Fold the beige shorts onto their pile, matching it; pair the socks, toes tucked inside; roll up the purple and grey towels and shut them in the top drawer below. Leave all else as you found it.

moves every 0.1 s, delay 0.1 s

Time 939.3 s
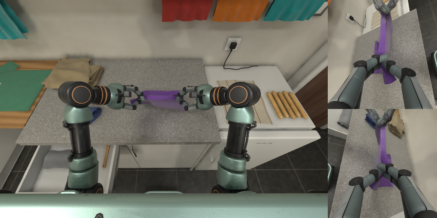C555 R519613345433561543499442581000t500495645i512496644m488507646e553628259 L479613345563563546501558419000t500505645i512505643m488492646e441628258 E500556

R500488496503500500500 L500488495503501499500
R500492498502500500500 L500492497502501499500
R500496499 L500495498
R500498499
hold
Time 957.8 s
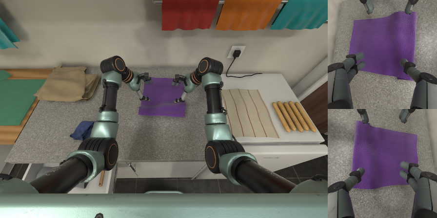C555 R517643376451585520499476597080t500451646i512548647m488548647e549615287 L482643378548585522502524403080t500549645i512452647m488452646e452614288 E500556

R498504484496500500500 L500504486496501500500
R499504485496500500500 L500505486496500500500
R499506485496500500500 L500506486495500500500
R499506486496499500500 L501506487495500500500
R499505489496499500500 L500505490497500500500
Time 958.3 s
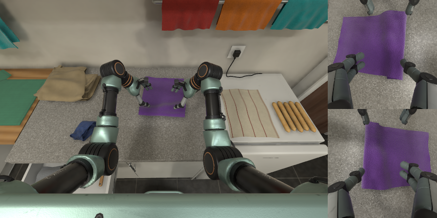C555 R516646368451586514498483599080t500451646i512548647m488548647e548617283 L482646371548586515501516401080t500549645i512452647m488452646e452616286 E500556

R500504492497500500500 L500504492498500500500
R500502495
hold
hold
hold
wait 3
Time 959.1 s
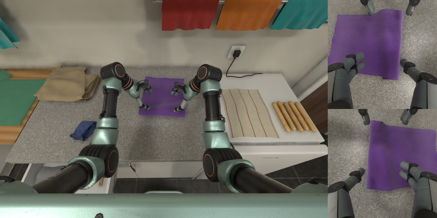C555 R516648367451587511498486599080t500451646i512548647m488548647e548618283 L482648370548587513501514401080t500549645i512452647m488452646e453617285 E500556

hold
R501502501 L500501501
R502504503501500501500 L499503503502500500500
R503507504503500500500 L498506504503500500500
R503510505504500500500 L499509504503500500500
R502512505504500500500 L499510505503500500500
R501511505504500501500 L499510506504500499500
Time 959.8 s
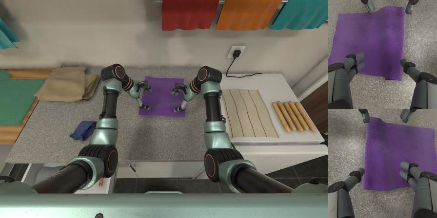C555 R517651369451586515498482598080t500451646i512548647m488548647e550618282 L482651372548586516501518402080t500549645i512452647m488452646e452617284 E500556

R500512505503500502500 L499511506504500498500
R500513504503500502500 L499511505503500498500
R501512503502499502500 L500512504502500498500
R501512501501499502500 L500512502501501498500
R501509501501500502500 L500509500501501498500
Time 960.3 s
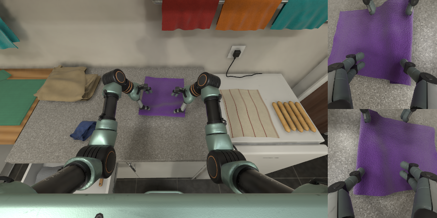C555 R518658372448584518498478598080t500451646i512548647m488548647e552619282 L481657375551584520502522402080t500549645i512452647m488452646e450617284 E500556

R500507499 L500506500
hold
hold
hold
hold
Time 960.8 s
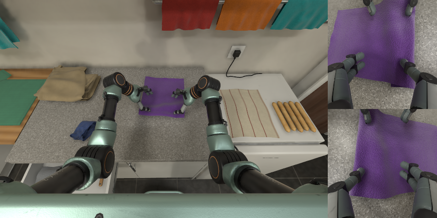C555 R518661372447583518499477597080t500451646i512548647m488548647e552619282 L481660375552583520501523403080t500549645i512452647m488452646e449618284 E500556

R500500495500500501500 L500499494
R500499490 L500499488500500499500
R500499484500499501500 L500499482
R500498480500499501500 L500499478500500499500
R500499478 L500500476500500498500
R500499479500500502500 L500500476
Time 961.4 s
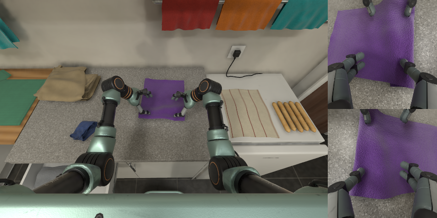C555 R518661364446582518498478597080t500451645i512548647m488548647e552623274 L481660367554582520502523403080t500549645i512452647m488452646e449622276 E500556

R500500480t500499500 L500499477500501499500
R501500480 L501499477500501499500
R501500479500499501500 L501499477500501498500
R500499478501499502500 L500500477
R500499477 L499500476500500498500t500500501
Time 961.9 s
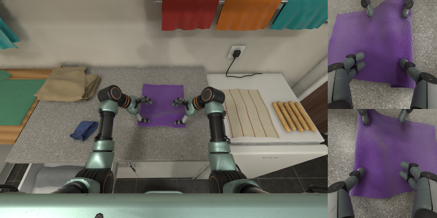C555 R518661355444581518498477597080t500451646i512548647m488548647e552626264 L481660356556580520501523403080t500549645i512452647m488452646e449626265 E500556

R500499478500500502500 L500499476
R500499478500500502500 L500499476501501498500
R501500479501499502500 L501499478
R501500479 L500499478500501498500t500500499
R501499479500499502500 L500499477t500501499
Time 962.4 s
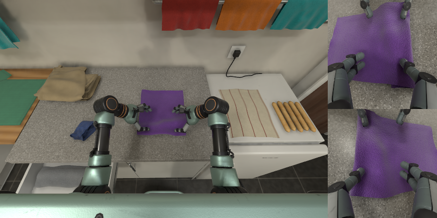C555 R518661344441579518498476597080t500451646i512548647m488548647e552628254 L482660345558579520501524403080t500549646i512452647m488452646e449629254 E500556

R500499483 L500499481500500499500
R500499488500500501500 L500499487501500499500
R500499493 L500500494
L500500497
hold
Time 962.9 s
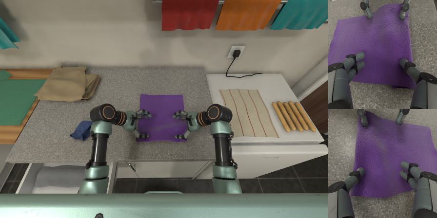C555 R518661338439577518499476597080t500451646i512548647m488548647e552629249 L482660338560577521502525403080t500549645i512452647m488452646e448630248 E500556

hold
hold
hold
R500494500t500508500i500492500m500492500 L500494500t500492500i500508500m500509500
R500489501t500512500i500489500m500489500 L500488502t500488500i500512500m500512500
R500484506i500489500m500489500 L500484506499500501500i500512500m500512500
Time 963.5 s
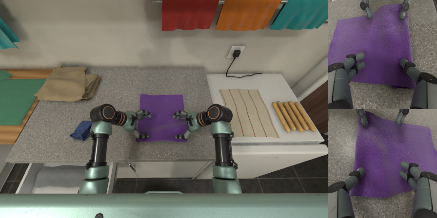C555 R518659338439578518498476597073t500454646i512544647m488544647e552629250 L482659338560578520501524403072t500546645i512456647m488456646e448629249 E500556

R500483511499500499500t500509500i500488500m500488500 L501483510498500502500t500491500i500512500m500512500
R501485516497500498500t500511500i500488500m500488500 L501486515498499503500t500489500i500511500m500511500
R501489520497500498500t500504499i500497499m500497499 L501490520497499504500t500496500i500503500m500503500
R502492522498500497500t500515497i500489498m500489498 L501493522497499504500t500485497i500511498m500511498
R502492523498501497500t500502500i500499500m500499500 L502493522498500503500t500498500i500501500m500501500
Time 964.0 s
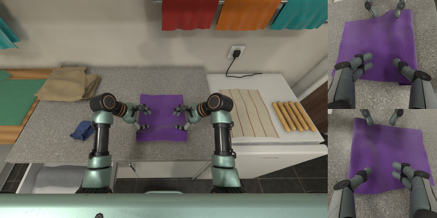C555 R519652347442580515498480598042t500470645i512529646m488529646e552627262 L482652347555582517501520402041t500530645i512471646m488471646e451627261 E500556

R502493522498501496500t500511497i500490498m500490498 L501495521498500503500t500488497i500510498m500510498
R502494523498501495500t500498502i500501501m500501501 L501495522498499503500t500503501i500499501m500499501
R501495523498501495500 L501496523498499503500t500503501
R501496523498501496500t500495502 L501497523499499503500
R502498523499501497500 L501498523499499503500
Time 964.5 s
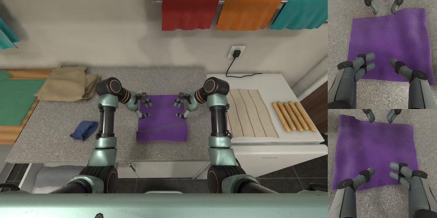C555 R519650358448584513498484599036t500473646i512526647m488526647e551622275 L482650358551585515501516401035t500527645i512474647m488475646e453623274 E500556

R503499522499501497500 L501498522498499503500m500499500
R503500522498501497500 L501499523498500503500
R502501522498500497500 L500501523498500503500
R502501523498500497500 L500502523498500503500
R501502522498501498500 L500502523498499502500
